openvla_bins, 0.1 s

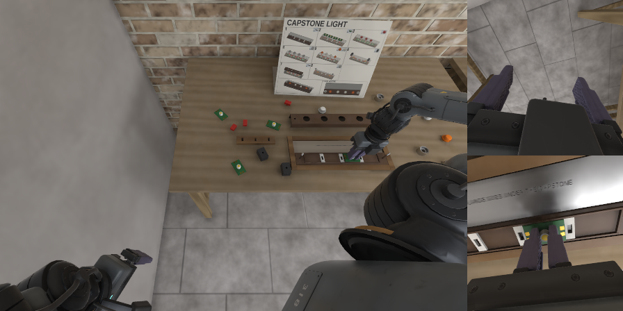R 466 -1 780, -3 51 86, 100 1 3, 14. L -216 264 415, 0 45 89, 45 -80 40, 94. Base. Head -52 63. Camera 1566, 0 -45 -89

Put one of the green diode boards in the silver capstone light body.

128 128 129 131 129 127 0 128 128 128 128 128 128 255 128 128 128 128 128
